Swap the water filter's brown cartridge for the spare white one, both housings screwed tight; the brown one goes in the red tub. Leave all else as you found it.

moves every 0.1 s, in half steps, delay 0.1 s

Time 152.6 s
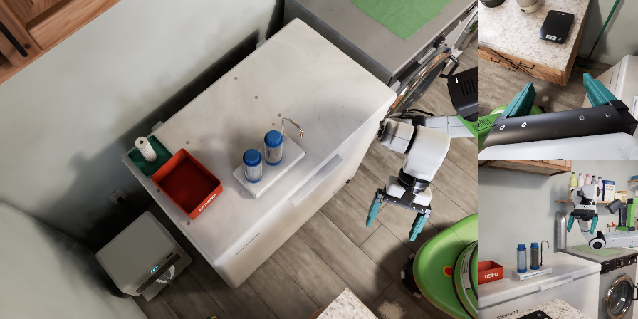C566 R573758311476576440406497534094e602781391

hold
R500496500
R500486500e500486500
R500472500e500474500
R502460500e500462500
R500452500e500452500
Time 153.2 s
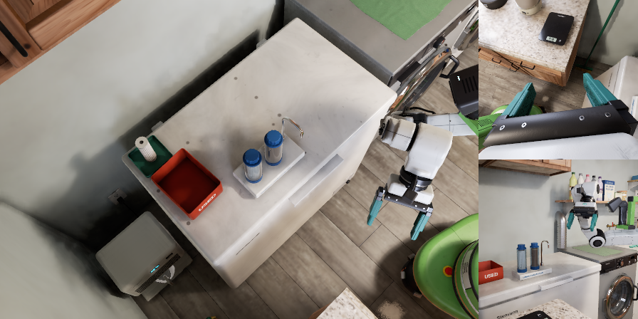C566 R573754311476576440406497534094e602778391

R500446500e500448500
R500450500e500450500
R502452500e500452500
R502454500e500454500
R500454500e500454500
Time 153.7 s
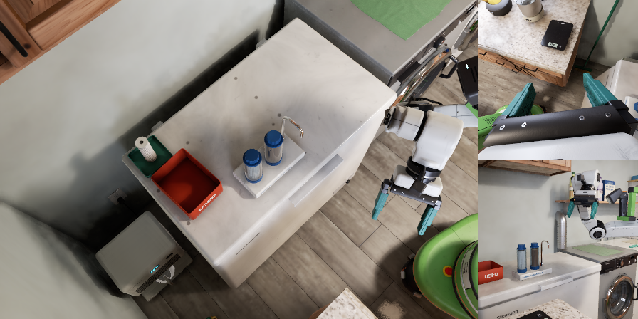C566 R573741311476576440406497534094e602765391

R500452500e500454500
R500454500e500456500
R502456500e500458500
R500460500e500460500
R500460498e500460500
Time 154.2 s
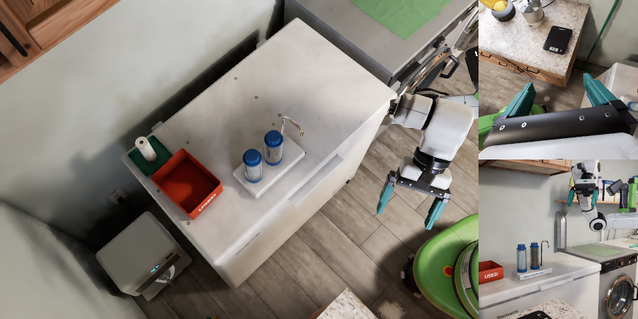C566 R573729311476576440406497534094e602753391

R500460500e500460500
R502464500e502464500
R500476500e502476502
hold
R500500500
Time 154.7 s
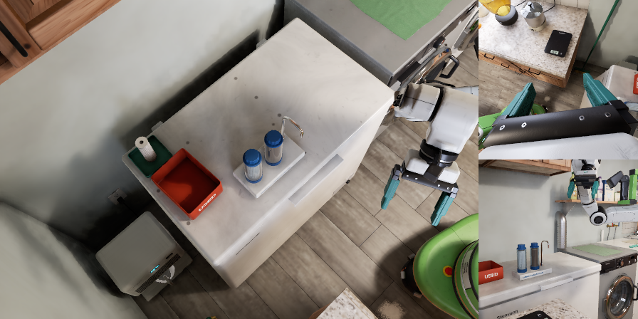C566 R573720311476576440406497534094e602743391

hold
hold
hold
R498498502500502500500
R489498511496510502500e500500522
R480498524492520501500e502500546
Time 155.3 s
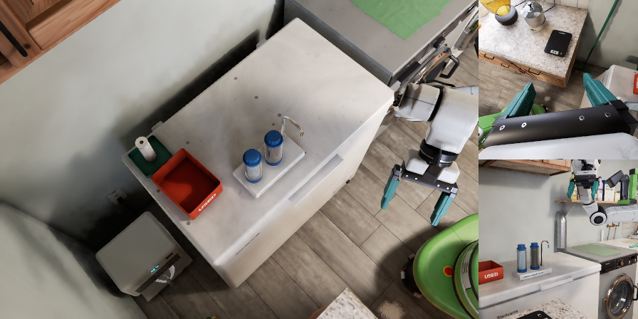C566 R573721311475576440406497534094e602743391

R471498536490528503500e503496556
R467498537488532505500e507502563
R465500539488534505500
R462498543487534507500
R462498543487534507500
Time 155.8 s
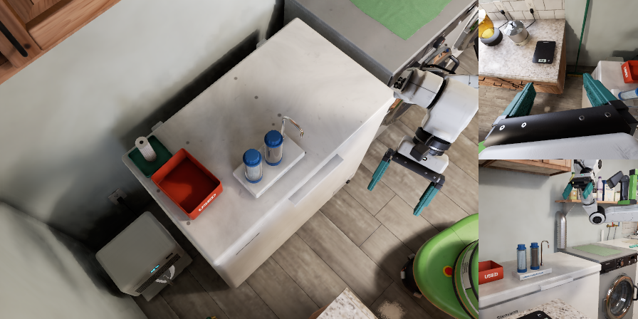C566 R565720319458569441418498557094e603743404

R462498543487534509500
R464498543489534509500
R466498543491534509500
R471498536493528509500e507514519
R478498526495520508500e504510506
